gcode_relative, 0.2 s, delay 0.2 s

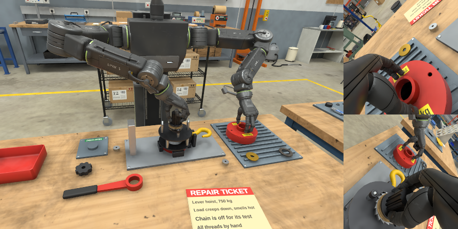R 463 -1 137, 0 -2 -100, 1 100 -2, 27, tips 13 19 104, 21 59 105, 6 59 105, -8 34 53, -18 33 48. L 449 303 65, 0 0 -100, -100 0 0, 59, tips 13 -4 105, 20 -75 106, 5 -75 105, -8 -34 56, -18 -33 50. Base. Camera 1068 -187 508, -84 24 -49, 25 97 4

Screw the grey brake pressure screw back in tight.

T1 G91 G1 X0.1 Y0.1 Z-0.4 A-0.2 B0.4 C-17.2 S12.3
T1 M100 (thumb) -0.4 -1.0 0.5
T1 M100 (ring) 0.0 -0.1 -1.3
T2 G91 G1 X0.2 Y0.3 Z-0.2 A0.0 B0.0 C0.0 S59.3
